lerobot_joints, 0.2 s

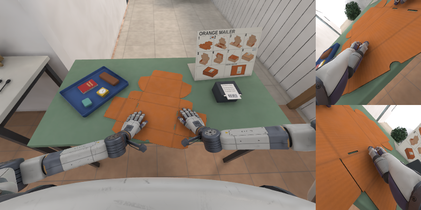R joints 57 53 -112 120 -12 -57 98, 429 -164 746, 18 4 -98, 95 24 19, 32, tips 55 104 75, 28 145 94, 7 157 98, -17 147 96, -40 123 85. L joints 20 46 -71 122 -11 -61 70, 404 114 746, 17 -5 -98, -95 24 -17, 32, tips 56 -104 75, 27 -144 92, 2 -158 96, -18 -146 93, -40 -123 85. Torso joints 703. Base. Head 0 55. Camera 119 1 1404, 58 0 -81, 0 -100 0
{"right_j1.pos": 57.1, "right_j2.pos": 53.0, "right_j3.pos": -112.0, "right_j4.pos": 119.7, "right_j5.pos": -11.6, "right_j6.pos": -56.8, "right_j7.pos": 98.4, "right_grip.pos": 33, "right_thumb_x.pos": 55.4, "right_thumb_y.pos": 103.7, "right_thumb_z.pos": 74.7, "right_index_x.pos": 28.5, "right_index_y.pos": 144.5, "right_index_z.pos": 93.7, "right_middle_x.pos": 6.8, "right_middle_y.pos": 156.5, "right_middle_z.pos": 98.0, "right_ring_x.pos": -17.2, "right_ring_y.pos": 146.5, "right_ring_z.pos": 95.8, "right_little_x.pos": -39.9, "right_little_y.pos": 123.4, "right_little_z.pos": 85.0, "left_j1.pos": 19.7, "left_j2.pos": 46.0, "left_j3.pos": -70.8, "left_j4.pos": 121.7, "left_j5.pos": -10.6, "left_j6.pos": -61.3, "left_j7.pos": 69.9, "left_grip.pos": 34, "left_thumb_x.pos": 55.9, "left_thumb_y.pos": -103.7, "left_thumb_z.pos": 74.8, "left_index_x.pos": 27.1, "left_index_y.pos": -144.4, "left_index_z.pos": 92.4, "left_middle_x.pos": 1.9, "left_middle_y.pos": -157.9, "left_middle_z.pos": 96.3, "left_ring_x.pos": -18.2, "left_ring_y.pos": -146.2, "left_ring_z.pos": 93.2, "left_little_x.pos": -40.0, "left_little_y.pos": -123.4, "left_little_z.pos": 84.9, "t1.pos": 702.6, "forward.pos": 0.0, "left.pos": 0.0, "turn_left.pos": 0.0, "pan.pos": 0.2, "tilt.pos": 54.6}

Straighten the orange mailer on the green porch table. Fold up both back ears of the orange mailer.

{"right_j1.pos": 60.9, "right_j2.pos": 52.5, "right_j3.pos": -111.6, "right_j4.pos": 114.6, "right_j5.pos": -3.4, "right_j6.pos": -50.3, "right_j7.pos": 94.4, "right_grip.pos": 18, "right_thumb_x.pos": 55.6, "right_thumb_y.pos": 103.4, "right_thumb_z.pos": 74.6, "right_index_x.pos": 28.0, "right_index_y.pos": 145.4, "right_index_z.pos": 92.1, "right_middle_x.pos": 3.3, "right_middle_y.pos": 147.0, "right_middle_z.pos": 108.6, "right_ring_x.pos": -18.2, "right_ring_y.pos": 144.4, "right_ring_z.pos": 98.0, "right_little_x.pos": -40.1, "right_little_y.pos": 122.8, "right_little_z.pos": 85.7, "left_j1.pos": 21.3, "left_j2.pos": 43.0, "left_j3.pos": -71.0, "left_j4.pos": 120.0, "left_j5.pos": -7.7, "left_j6.pos": -64.2, "left_j7.pos": 68.8, "left_grip.pos": 30, "left_thumb_x.pos": 55.8, "left_thumb_y.pos": -103.8, "left_thumb_z.pos": 74.7, "left_index_x.pos": 27.8, "left_index_y.pos": -144.0, "left_index_z.pos": 94.3, "left_middle_x.pos": 5.5, "left_middle_y.pos": -150.4, "left_middle_z.pos": 104.9, "left_ring_x.pos": -17.7, "left_ring_y.pos": -144.1, "left_ring_z.pos": 96.9, "left_little_x.pos": -40.1, "left_little_y.pos": -122.8, "left_little_z.pos": 85.7, "t1.pos": 701.9, "forward.pos": 0.0, "left.pos": 0.0, "turn_left.pos": 0.0, "pan.pos": 0.2, "tilt.pos": 54.6}
